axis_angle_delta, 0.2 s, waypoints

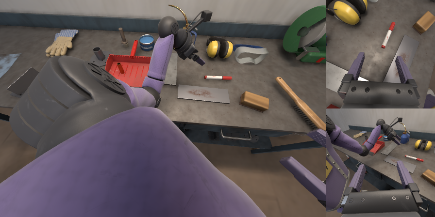R 257 -82 259, 13 98 -12, 99 -13 2, 68. L 439 261 133, 68 -32 -66, -42 -91 0, 68. Camera 74 48 439, 28 35 -89, 77 -64 0

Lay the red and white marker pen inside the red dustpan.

right position: 0.0 0.0 0.0
left position: 0.5 -0.6 0.0; rotation: -0.01 0.03 -1.00 1.5
